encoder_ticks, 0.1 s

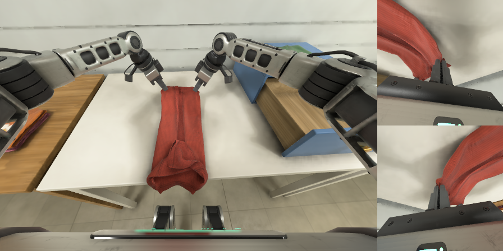R joints 83 17 -84 59 93 -67 -27, 602 -35 875, 17 38 -91, -92 40 -1, 2. L joints 84 26 -87 60 100 -67 -37, 610 111 874, 16 -38 -91, 92 38 1, 3. Torso joints 350. Base. Head 0 52. Camera 116 0 1216, 62 0 -78, 0 -100 0
2990,2243,1090,2722,3104,1285,1738,2,3009,2342,1053,2726,3186,1284,1625,3,350,0,0,2048,2049,2635

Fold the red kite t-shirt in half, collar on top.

3013,2267,1089,2787,3094,1264,1755,4,3045,2374,1029,2802,3187,1282,1645,3,350,0,0,2048,2049,2635
